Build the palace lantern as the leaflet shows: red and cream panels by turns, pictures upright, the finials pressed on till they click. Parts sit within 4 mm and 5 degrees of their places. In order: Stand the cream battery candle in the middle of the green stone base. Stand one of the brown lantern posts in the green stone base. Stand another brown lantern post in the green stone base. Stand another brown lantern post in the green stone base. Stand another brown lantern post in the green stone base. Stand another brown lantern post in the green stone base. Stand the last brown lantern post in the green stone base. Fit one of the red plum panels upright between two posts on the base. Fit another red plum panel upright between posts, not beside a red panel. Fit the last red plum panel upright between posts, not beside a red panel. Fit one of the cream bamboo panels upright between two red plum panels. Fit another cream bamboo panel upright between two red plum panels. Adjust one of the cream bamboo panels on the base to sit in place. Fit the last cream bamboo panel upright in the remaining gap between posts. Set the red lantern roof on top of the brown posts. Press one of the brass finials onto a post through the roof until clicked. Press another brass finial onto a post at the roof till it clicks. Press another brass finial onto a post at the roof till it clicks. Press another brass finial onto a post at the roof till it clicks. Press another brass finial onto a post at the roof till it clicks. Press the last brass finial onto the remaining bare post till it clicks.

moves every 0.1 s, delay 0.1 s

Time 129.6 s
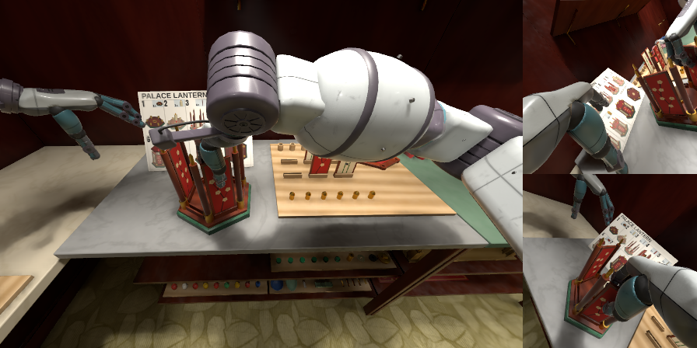C539 R474569327498600505449494586006t521544654i534571654m509571655e601543318 L398560359524594525435534432119t522514652i530370654m506370654e330543227 E499539

R500480500t500493500i500507500m500506500e499486501
R500472500t500495500i500505500e497481501
R500466500e498477500
R500463500
R502462501
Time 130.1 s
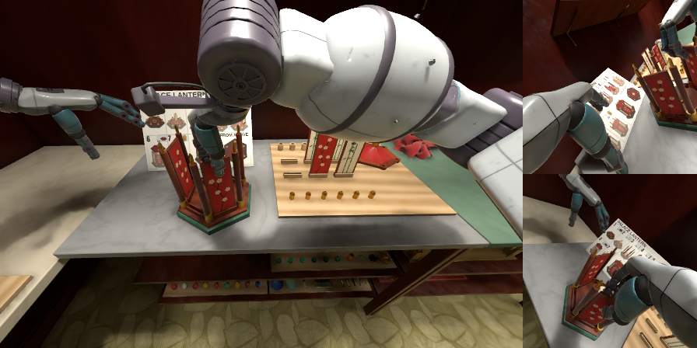C539 R474558327498600505449494586018t521538654i534577654m509577655e600535318 L398560359524594525435534432119t522514652i530370654m506370654e330543227 E499539

R511460507500502500500
R521459513500505500500
R532464519500507500500e522482488
R539472522500508500500e527487485
R544480525500509500500e531494483
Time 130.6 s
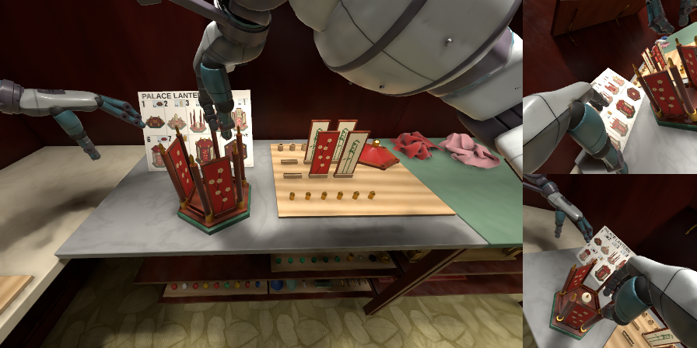C539 R482537332498600506454494589019t521538654i534577654m509577655e604524315 L398561359524594525435534432119t522514652i530370654m506370654e330543227 E499539

R545487526500509500500
R546493528501508500500
R546497528501508500500
R547499527500508500500e529504480
R547501527500508500500
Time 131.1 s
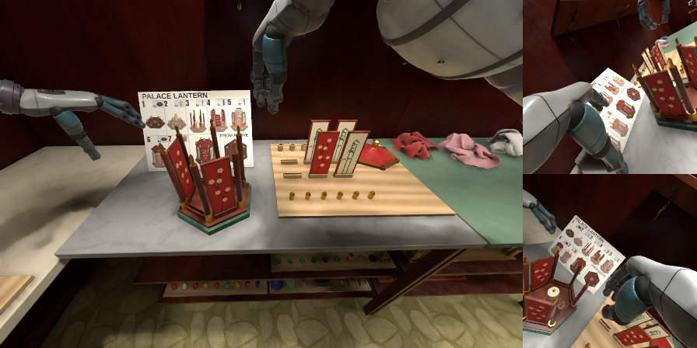C539 R507531347498600506469493595019t521538654i534577654m509577655e621525306 L398561359524594525435534432119t522514652i530370654m506370654e330543227 E499539

R546503527501508500500
R546506528501508499500
R546509528500508499500
R545514527500508500500e521509481
R542520525501508500500e522512480
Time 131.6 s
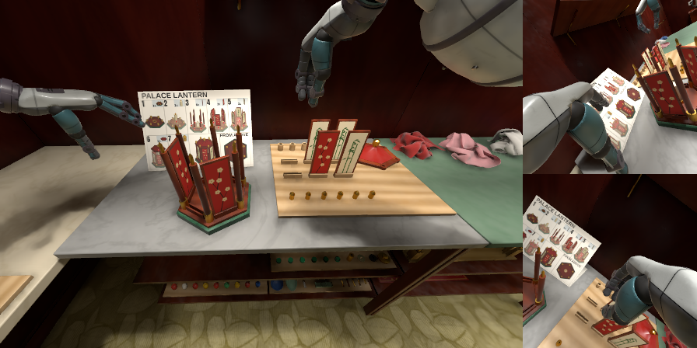C539 R532533362499600506484494598019t521538654i534577654m509577655e634530295 L398560359524594525435534432119t522514652i530370654m506370654e330543227 E499539

R540526523501508500500e520514481
R533534519501507500500e516517484
R525536515501505500500e513517486
R514532508500503499500e508514491
R505523503e506510494
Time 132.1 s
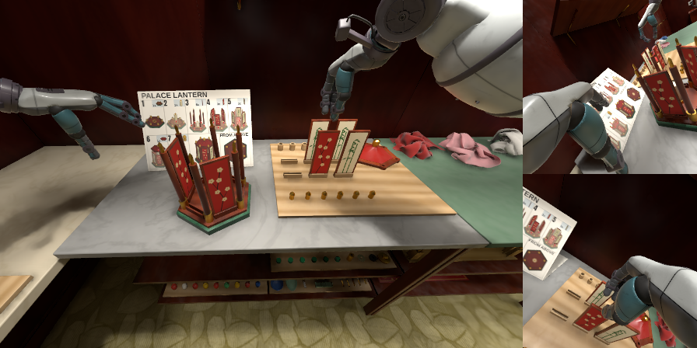C539 R551548373499600507496493600019t521538654i534577654m509577655e644538286 L398560359524594525435534432119t522514652i530370654m506370654e329543227 E499539

R500512500501501500500e504505496
R500504500
R500500500500500500500
hold
R500501500
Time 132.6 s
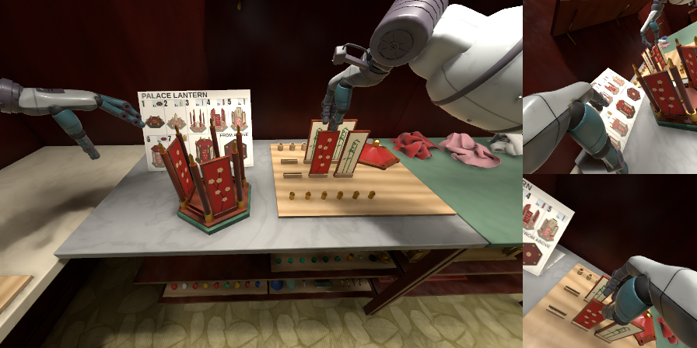C539 R553554374500600507498493600019t521538654i534577654m509577655e646540284 L398560359524594525435534432119t522514652i530370654m506370654e330543227 E499539

R500506500
R499513500
R499521500
R499526500
R500528500
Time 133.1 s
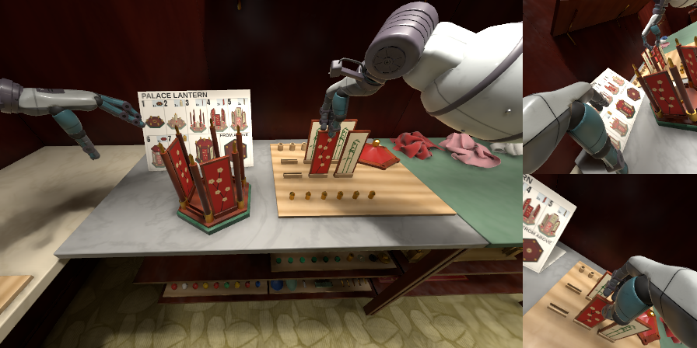C539 R553561374500600507498493600019t521538654i534577654m509577655e646543284 L398560359524594525435534432119t522514652i530370654m506370654e330543227 E499539

R500526500t501504499i499499500m500498499
R500521500t501507499i499495500m500494499e503506496
R500514500t500506500m500495500
R500507500t500504500i500495500m500496500
Rt500503500i500495500m500496500
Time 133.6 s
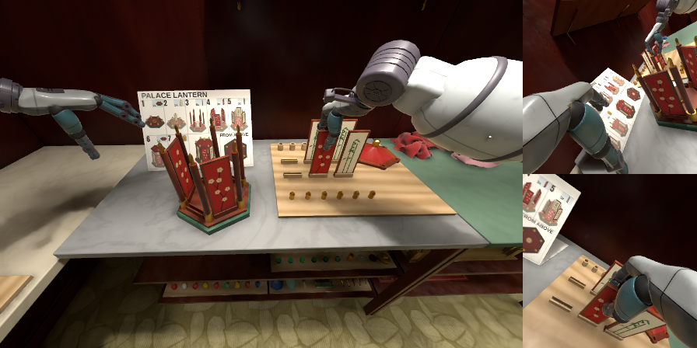C539 R553572374500600507498493600008t521544653i533573655m509573654e647547282 L398560359524594525435534432119t522514652i530370654m506370654e330543227 E499539

Rt500504500i500495500m500495500
Rt500499500i500495500m500495500
Rt500503499i500499499m500500499
R500501500t501508497i499498498m500499498
Rt501514496i499497498m500498498
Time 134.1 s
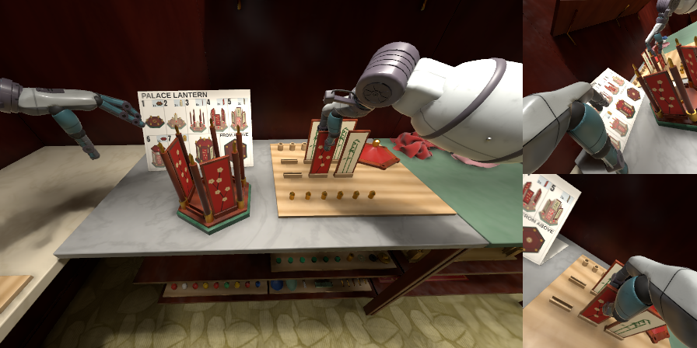C539 R553572374500600507498493600004t521544653i534569655m509569654e648547282 L398560359524594525435534432119t522514652i530370654m506370654e330543227 E499539

Rt501512496i499495498m500496498
hold
Rm499495498
R500498500
R500491500
R499481500
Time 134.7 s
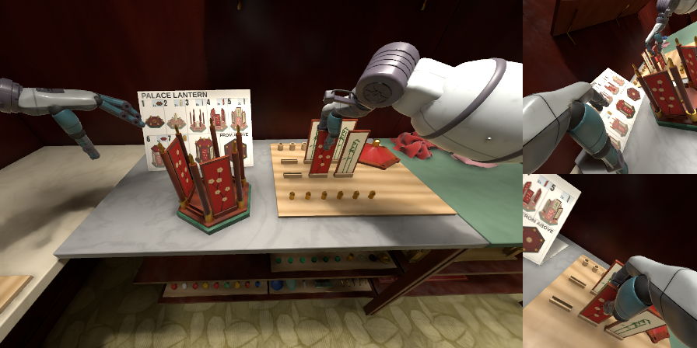C539 R553572374500600507498493600002t521547653i534570654m509570654e648547281 L398560359524594525435534432119t522514652i530370654m506370654e330543227 E499539

R498471500
R496464500e494484508
R486460500500503500500e486480517
R474459499500506500500e476480527
R463465499500507499500e468480533
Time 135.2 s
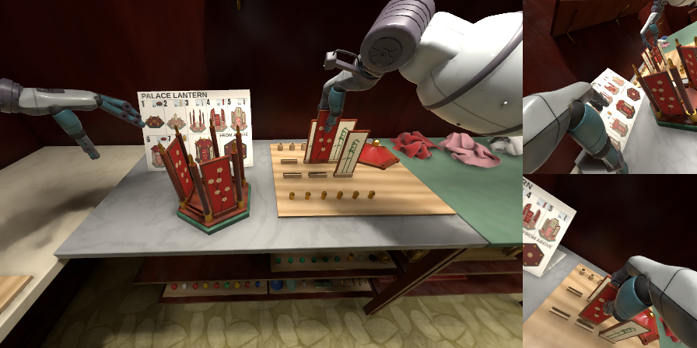C539 R548554374499600507501493600002t521547653i534570654m509570654e644541286 L398560359523594525435534432119t522514652i530370654m506370654e329543227 E499539

R457471499500508499500e461479536
R453478499500509499500e457479536
R450483498500510499500e454481535
R449488498500509500500e453474530
R447492498500508500500e457461522
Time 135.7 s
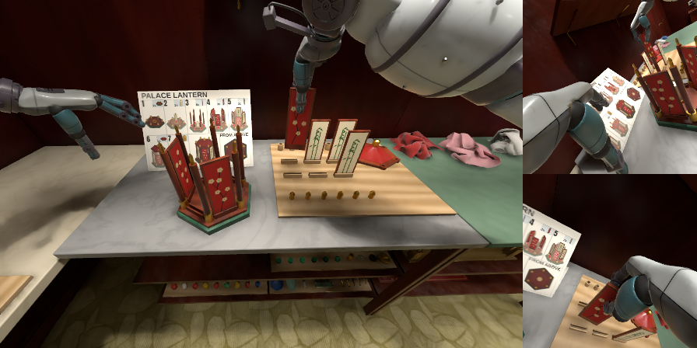C539 R524541373501600507517493598002t521547653i534570654m509570654e623530304 L398560359523594525435534432119t522514652i530370654m506370654e330543227 E499539

R448495498500508499500e458450515
R448498497500508499500e456454513
R448502497501508500500e453459511
R449506497501508500500e452469511
R452513495500509500500e452474509
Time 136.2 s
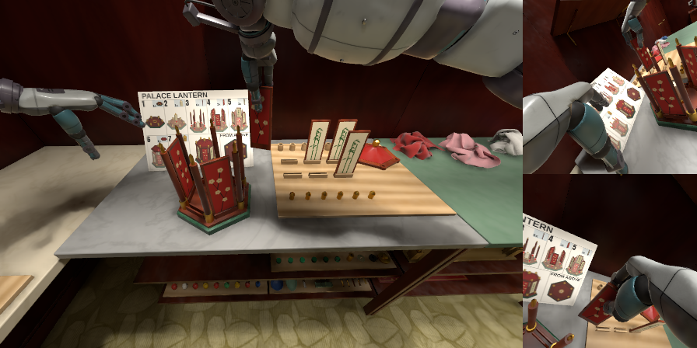C539 R496541372504600507532492594002t521547653i534570654m509570654e599508313 L398560359524594525435534432119t522514652i530370654m506370654e330543227 E499539

R455520492500510500500e452485510
R464528489501509500500e459489507
R473533489501508500500e468491504
R486528492500506500500e481500504
R495521496e491506504
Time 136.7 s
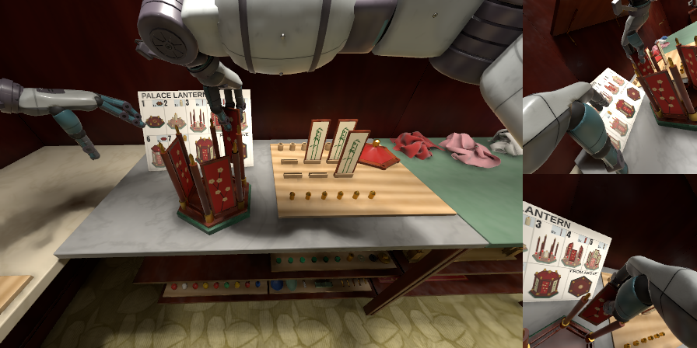C539 R477554367505600507548491588002t521547653i534570654m509570654e576499318 L398560359524594525435534432119t522514652i530370654m506370654e330543227 E499539

R499512498
hold
R500499500
hold
hold
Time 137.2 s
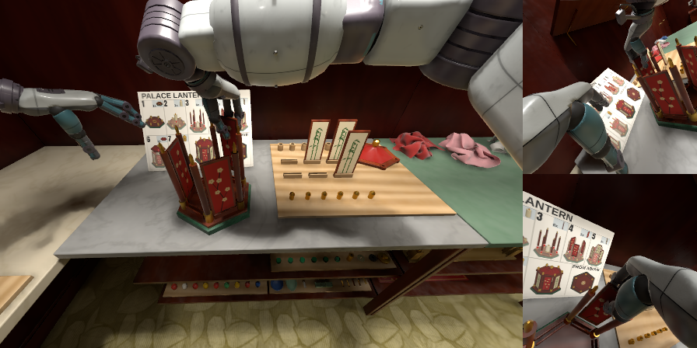C539 R476558367505600507549492587002t521547653i534570654m509570654e573501319 L398560359524594525435534432119t522514652i530370654m506370654e330543227 E499539

R498500498
R496501495
R494501493
R494501494
R496503497
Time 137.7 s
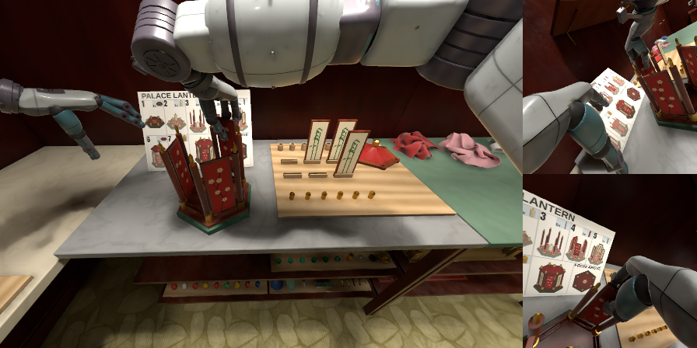C539 R474559364505600507548492587002t521547653i534570654m509570654e572501319 L398560359524594525435534432119t522514652i530370654m506370654e330543227 E499539

R499505499
R500506500
R500507500
R500507500
R500507500
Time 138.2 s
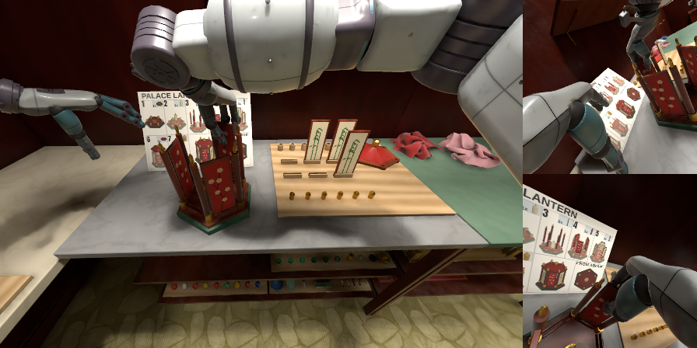C539 R474562364505600506548492587002t521547653i534570654m509570654e571502320 L398560359524594525435534432119t522514652i530370654m506370654e330543227 E499539

R500507500
R500506500
R500503500
hold
hold
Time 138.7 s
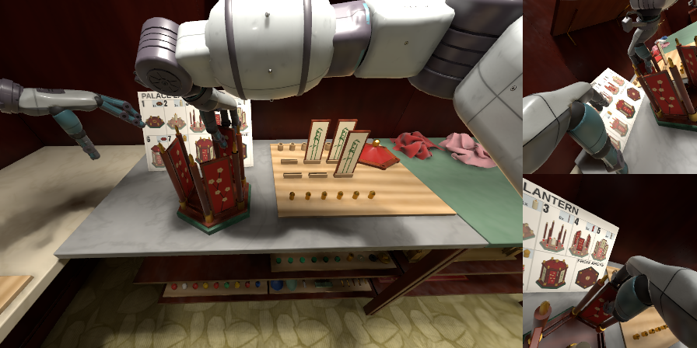C539 R474564364505600506548492587002t521547653i534570654m509570654e571504320 L398560359524594525435534432119t522514652i530370654m506370654e330543227 E499539

R501504499500501501500
R501508499t501507498i499496499m500496498
R501509500t500502499i500499499m500499499e502501500
R501506500t500499500i500501500m500501500
hold
R500500500i500501500m500501500
